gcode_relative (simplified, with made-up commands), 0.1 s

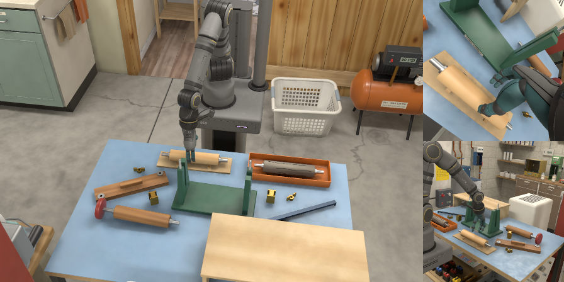R 387 -45 938, -34 0 -94, 94 1 -34, 50, tips 12 8 105, 20 70 105, 5 71 105. Base. Camera 1471 199 2024, -72 -12 -68, -16 99 0

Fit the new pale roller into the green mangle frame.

G91 G1 X-2.6 Y-0.2 Z-6.1 A0.0 B0.0 C0.0 S51.4
M100 (thumb) -0.1 -1.3 0.1
M100 (index) 0.0 0.9 0.0
M100 (middle) 0.0 0.9 0.0
